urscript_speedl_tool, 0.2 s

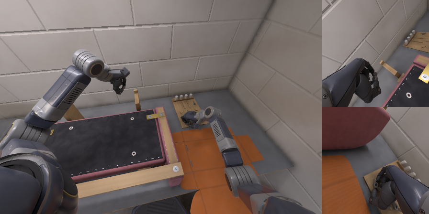R 181 695 458, 0 100 0, -70 1 72, 13, tips 17 27 106, 17 67 108, 6 43 74, -10 40 66, -21 39 60. L -194 398 466, 0 100 1, -16 1 -99, 5, tips 18 -33 107, 18 -59 108, 7 -45 63, -11 -43 56, -22 -42 52. Base. Camera 700, 0 75 67, 100 0 0

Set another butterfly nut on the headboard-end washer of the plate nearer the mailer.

speedl(in_tool([0.000, 0.000, 0.000, 0.00, 0.00, 0.00]), a=5) # right
rq_move(236) # right
set_thumb([0.002, 0.023, 0.000]) # right
set_index([0.003, -0.024, 0.000]) # right
set_middle([0.000, 0.000, 0.000]) # right
set_ring([0.000, 0.000, 0.000]) # right
set_little([0.000, 0.000, 0.000]) # right
speedl(in_tool([0.000, 0.000, 0.000, 0.00, 0.00, 0.00]), a=5) # left
rq_move(254) # left
set_thumb([0.000, 0.000, 0.000]) # left
set_index([0.000, 0.000, 0.000]) # left
set_middle([0.000, 0.000, 0.000]) # left
set_ring([0.000, 0.000, 0.000]) # left
set_little([0.000, 0.000, 0.000]) # left
set_base([0.000, 0.000, 0.00])
